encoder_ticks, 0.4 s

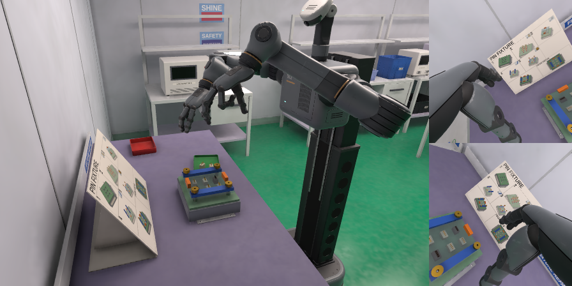R joints 78 56 -68 121 58 -70 63, 564 -4 1123, 4 1 -100, 92 40 4, 96, tips 17 -13 122, 29 106 123, 6 107 125, -13 40 67. L joints 57 79 -26 122 75 -91 52, 556 243 1253, 0 0 -100, -100 0 0, 96, tips 17 13 122, 29 -106 123, 6 -107 125, -13 -40 67. Torso joints 709. Camera 862 953 1521, -32 -84 -43, -93 36 0
2936,2690,1272,3421,2706,1251,2761,96,17,-13,122,29,106,123,6,107,125,-13,40,67,2702,2943,1751,3435,2902,1009,2644,96,17,13,122,29,-106,123,6,-107,125,-13,-40,67,709

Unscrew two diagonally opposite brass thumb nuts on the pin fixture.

2942,2682,1271,3415,2729,1219,2779,96,17,-13,122,29,106,124,6,107,125,-13,40,67,2702,2943,1751,3435,2902,1010,2644,96,17,13,122,29,-106,123,6,-107,125,-13,-40,67,710
